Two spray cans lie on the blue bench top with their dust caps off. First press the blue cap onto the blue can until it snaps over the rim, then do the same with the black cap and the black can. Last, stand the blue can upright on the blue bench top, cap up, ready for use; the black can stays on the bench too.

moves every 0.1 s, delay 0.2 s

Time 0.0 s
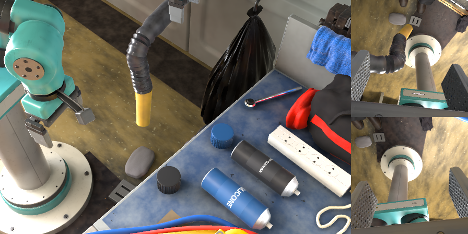C551 R438662373500600500457500410094 L505664477500600499457500410094

hold
R504503503500499499500
R511509507500498498500
R519517512499496497500
R527524517499494496500
R533528521499494495500
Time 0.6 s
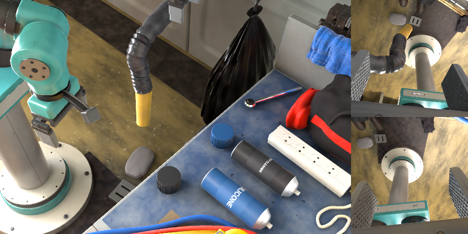C551 R443666376503600499460500408094 L505664477500600500457500410094

R535530523499493495500
R535531524499493495500
R536531523499493494500
R536530523499493494500
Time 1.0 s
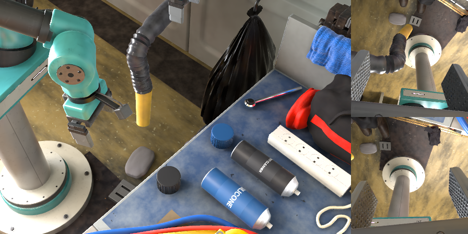C551 R456677384509600498468501405094 L505664477500600500457500410094

R536531523499493494500
R535530523499493494500
R535530524499493494500
R536531524499492494500
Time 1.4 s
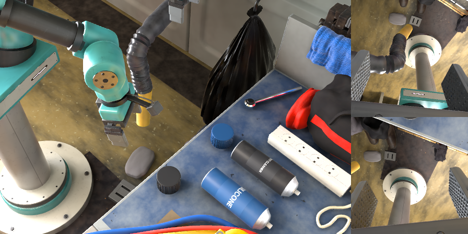C551 R473692396518598498480502402094 L505664477500600500457500410094

R536530523499492494500
R536530522499493494500
R536530523499493494500
R535530523499493495500
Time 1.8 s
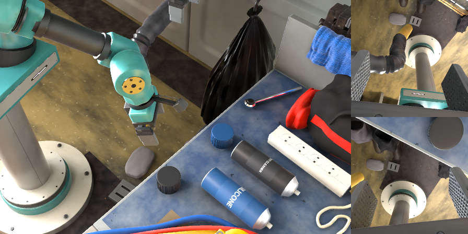C551 R489706406527596499492502400094 L505664477500600500457500410094

R535530523499493495500
R531527520500494494500
R527523517500495495500
R521517513499496496500
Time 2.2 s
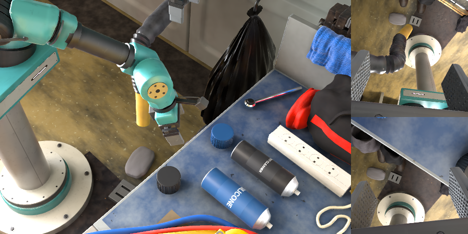C551 R503717415533595501501501400094 L505664477500600500457500410094

R515511510499497497500
R508505505
R503502501
hold
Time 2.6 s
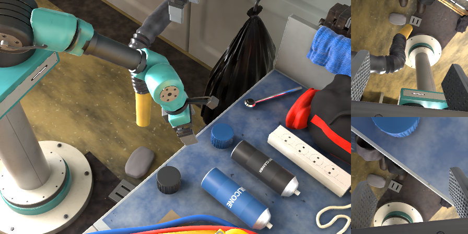C551 R511724421537593502507500400094 L505664477500600500457500410094

hold
R501500500
R508502501
R517505502500499500500
R527508504
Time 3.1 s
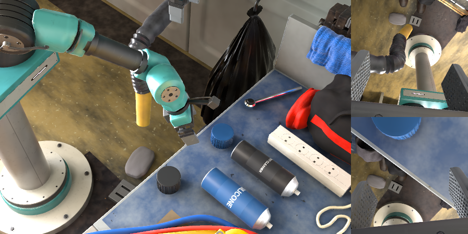C551 R512724421537593502506500400094 L505664477500600499457500410094

R534509504
R532512504
R526514503
R519516502
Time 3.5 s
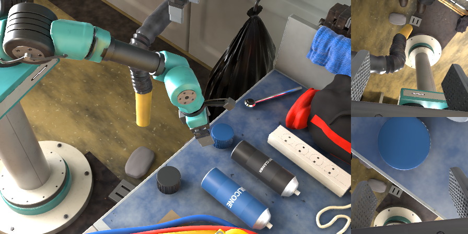C551 R525728422537593503508500400094 L505664477500600500457500410094

R512517501500500500460
R508515500500500500460
R505512500500500500460
R503506500500500499460
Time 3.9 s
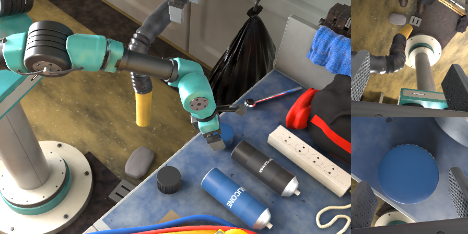C551 R531735423537593503508500400088 L505664477500600500457500410094

R501502500500500499460
R500499500500500500460
R500500500500500500490
R500500500500500500490
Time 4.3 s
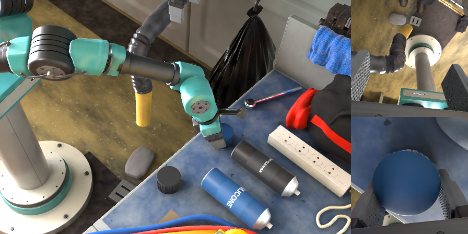C551 R532737423537593503508500400065 L505664477500600499457500410094

R500500500500500500490
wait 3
R500490500
R500478498501500500500 L500501499
R497468492504501499500 L501504491499501499500
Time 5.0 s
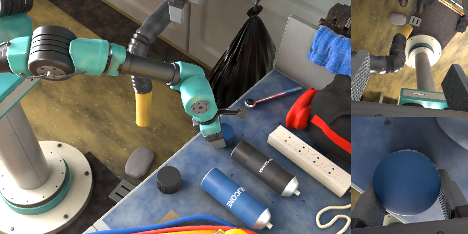C551 R532737423537593503508500400065 L505664477500600499457500410094

R492466484508501498500 L502509481497502497500
R487471474513501497500 L503516470496503495500
R484481468516502497500 L505522461495504494500
R482485464518502497500 L506525456494504494500
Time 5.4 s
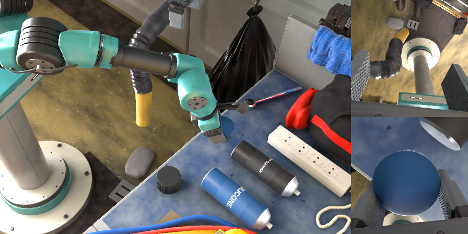C551 R529722417540591513506512401065 L506668470504600496454498411094

R482485465518502496500 L505525455493504493500
R482486464518502496500 L505527455493504493500
R482485464518502496500 L505529456493504493500
R482485464518502496500 L505530456494504493500
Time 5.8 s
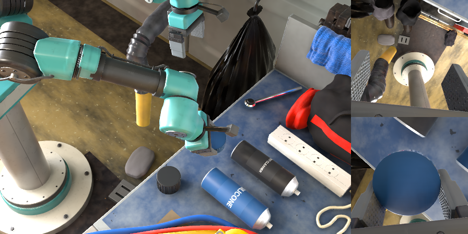C551 R521715401546582535505537407065 L509679450514598486449495414094

R483485465518502496500 L505529457494504493500
R483485464518502497500 L506530457494504493500
R482484463518502496500 L505531458494504493500
R482485464518502496500 L505532459494504494500
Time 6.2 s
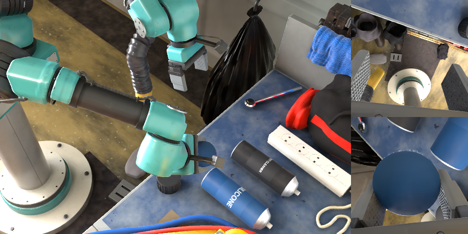C551 R514709385552566554504561421065 L511692431522595477443493418094

R482485463518502496500 L505533459493504494500
R482485463518501496500 L505534460494504494500
R482484463518502496500 L505534460494504493500
R483485464517502496500 L505534462494504494500
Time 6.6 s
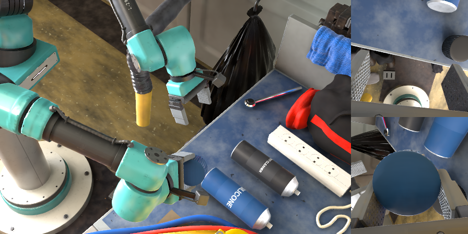C551 R506702369557546568507580440065 L513707413529590467437492422094

R483484465517502496500 L504533463494503494500
R485487469515502496500 L504530468495503495500
R488489474512501497500 L503524474496503496500
R491492481509501498500 L503517482497502497500
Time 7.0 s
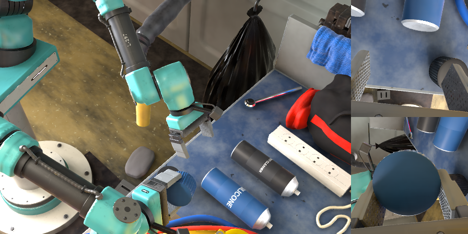C551 R498695354562525575510591461065 L515721397534584458433491427094

R494495488506501499500 L502511488498501498500
R497497495503500499500 L502505494
L501502498
hold
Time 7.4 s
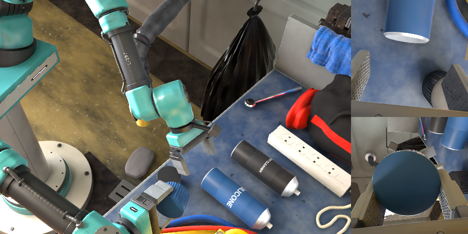C551 R496692348563517576511595470065 L516727391536582455431491428094

hold
L508504495500500499500
L516508489
L521513484
R500500499 L523513482499500500500
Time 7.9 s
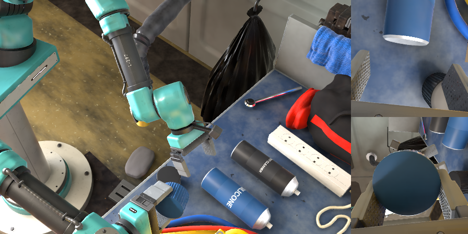C551 R496692348563516576512595470065 L518728389537582455431492428094

L521514483
R500500500 L517512485500500500460
L512510487500500500460
L508508490500500499460
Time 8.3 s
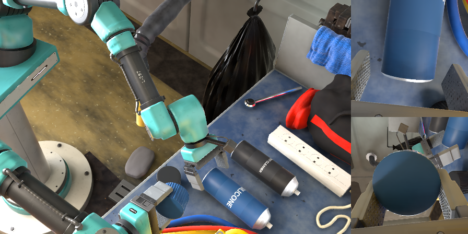C551 R496692348563516576512595470065 L526733383536581454431491428094

L505504495500500499460
L502502499500499500460
L500500500500499500490
L500500500500500500490
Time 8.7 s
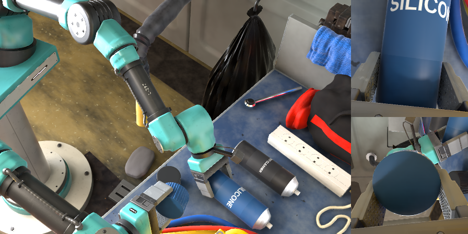C551 R496692348563516576512595470065 L530736379537581455431491428068

L500500500500500500490
L500500500500500500500
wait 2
L500490500
L500480501500501500500
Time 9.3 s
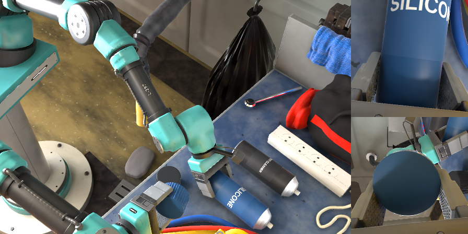C551 R496692348563516576512595470065 L530736379537581455431491428068

L499468502498504500500
L496464505497508500500
L494472508497512500500
L492485510496516500500
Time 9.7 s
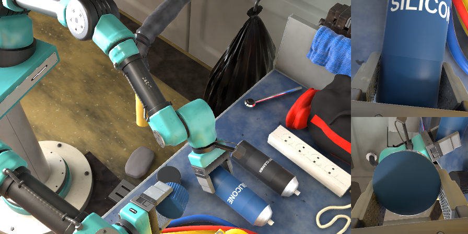C551 R496692348563516576512595470065 L530727380534581452428490431068

L491492511495517500500
L491491511495517500500
L492493511495517500500
L492491512495517500500
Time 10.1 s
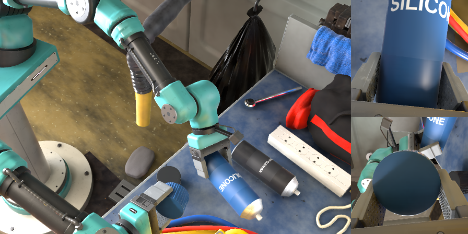C551 R496692348563516576512595470065 L527720383524578443416487448068

L491492512496517500500
L491492512495517500500
L491492512495517501500
L492491513495517501500
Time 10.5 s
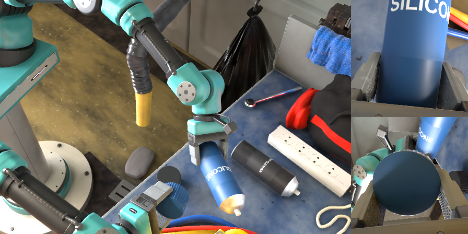C551 R496692348563516576512595470065 L522717389505574433404485476068

L491492512495517500500
R501500501 L491492513495518500500
R503503508 L491493513495517501500
R505505516 L491493513495516501500
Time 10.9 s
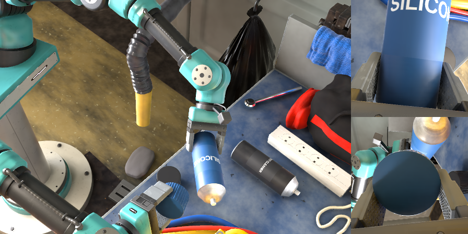C551 R496692348563516576512595470065 L518713393489570429401484499068

R506506521 L492494511496514501500
R506506522 L494495509497512501500
R505506518501499500500 L496497507498509501500
R504504512 L497497505498505500500
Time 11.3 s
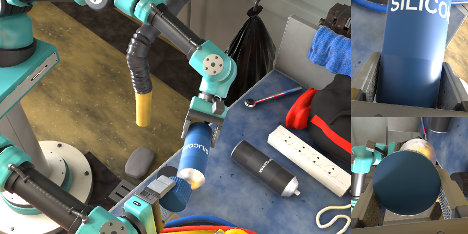C551 R497694354563516576512595470065 L515710398471566430404484524068

R502503507
L500498500499501500500
hold
R500499500 L500499500
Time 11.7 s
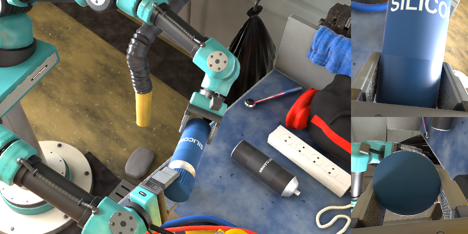C551 R499696360562516577512595471065 L513709401465564432407485533068

hold
hold
R498501504 L500499500499500501500
R497501509
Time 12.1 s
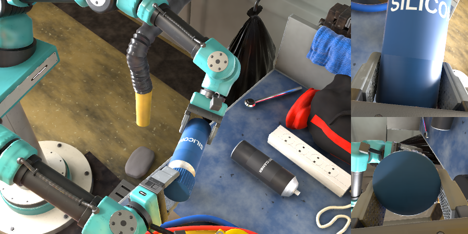C551 R499696360562516577512595471065 L513709400465564432407485534068

R499501508
R501501506
R501502505
R502501505
